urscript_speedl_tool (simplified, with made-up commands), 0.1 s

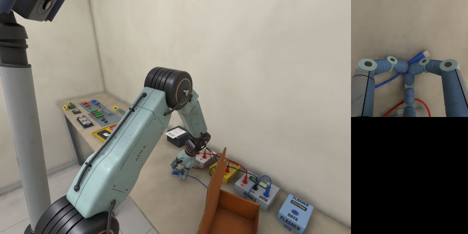R 20 628 654, -34 94 7, -26 -17 95, 2, tips 0 -11 131, 6 3 127, -9 5 131. Base. Camera 629, 0 43 90, 100 -1 0

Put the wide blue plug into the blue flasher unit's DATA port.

speedl(in_tool([0.009, 0.003, -0.022, 0.00, 0.00, 0.00]), a=5)
rq_move(255)
set_thumb([0.000, 0.015, 0.002])
set_index([-0.020, -0.017, -0.009])
set_middle([0.005, -0.004, -0.011])
set_base([0.000, 0.000, 0.00])
